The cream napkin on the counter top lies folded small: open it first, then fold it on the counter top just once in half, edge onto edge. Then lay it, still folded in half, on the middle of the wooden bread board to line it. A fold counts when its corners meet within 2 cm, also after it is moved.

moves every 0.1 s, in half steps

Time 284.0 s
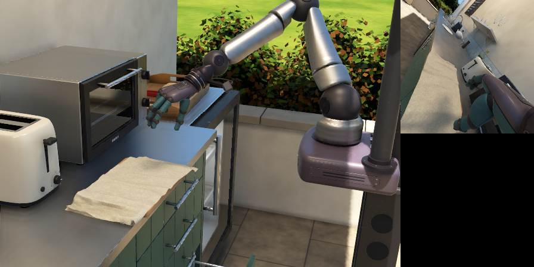C521 R482621592464593491433468433083t515497624i524596626m506595625r490540566l478539560e585542658

R453536626497476530500
R451538617496478528500
R451540604496480526500
R450544592494484521500
R452546578494486519500
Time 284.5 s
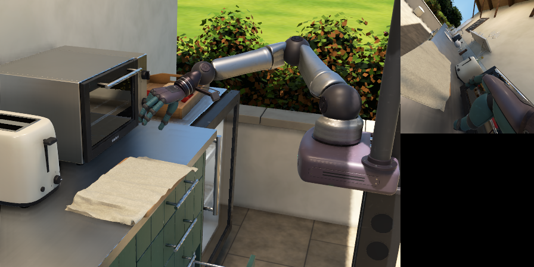C521 R471628615449584482451455425083t515497624i524596626m506595625r490540566l478539560e588583683

R452548569493488517500
R455546562494488515500
R467534542
R483518522496496505500
hold
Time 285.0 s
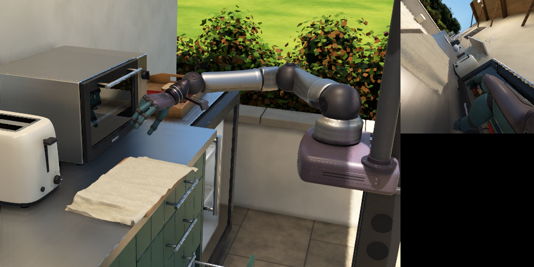C521 R462636627444579475461448424083t515497624i524596626m506595625r490540566l478539560e585607685

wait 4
R501498498
R501498496
hold
hold
hold
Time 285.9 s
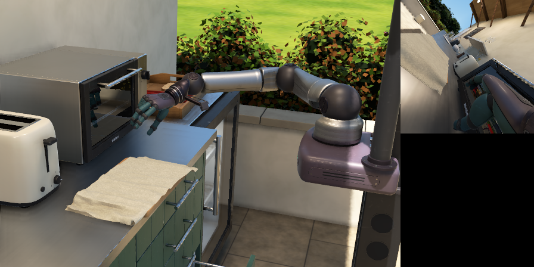C521 R462636626443578475461448424083t515497624i524596626m506595625r490540566l478539560e585607685

hold
R537474488500510492500
R576450476503518482500
R608430465504526474500
R622428461505530470500
R622430461505530470500
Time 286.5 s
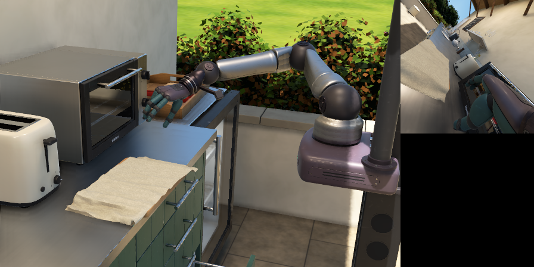C521 R476627623450585482447454429083t515497624i524596626m506595625r490540566l478539560e596583684

R622428461505530470500
R620428462503530470500
R615432463502530471500
R583454472502520478500
hold
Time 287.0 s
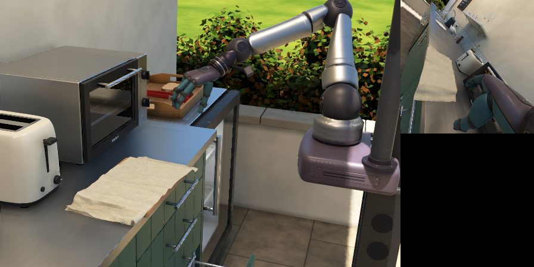C521 R500614616465593493425468442083t515497624i524596626m506595625r490540566l478539560e616546665

hold
hold
R502498501500500500500
R502498499
hold
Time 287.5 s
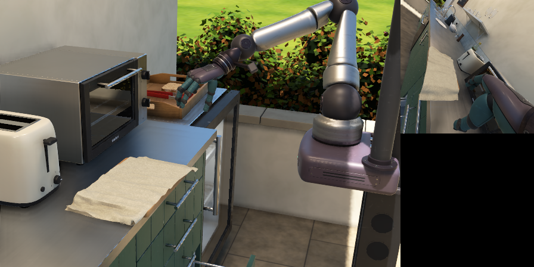C521 R502613615468594494424470443083t515497624i524596626m506595625r490540566l478539560e617544663

hold
hold
hold
hold
hold
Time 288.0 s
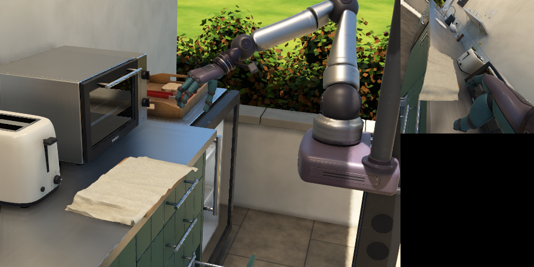C521 R502613615467594494424470443083t515497624i524596626m506595625r490540566l478539560e617544663

hold
hold
hold
hold
hold
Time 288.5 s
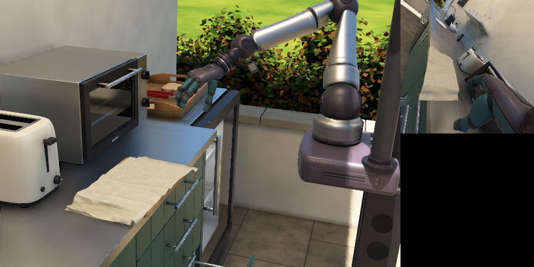C521 R502613615467594494424470443083t515497624i524596626m506595625r490540566l478539560e617544663

done
